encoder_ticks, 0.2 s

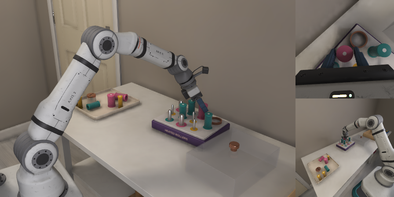R joints -4 34 85 -28 37 -128, 760 -10 100, 47 -25 -85, -48 -88 0, 47. Torso joints 333. Camera -99 -916 676, 49 77 -40, 84 -54 -1
1998,2435,3012,1724,2471,596,47,333

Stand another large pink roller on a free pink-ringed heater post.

1997,2423,3002,1737,2489,580,47,333
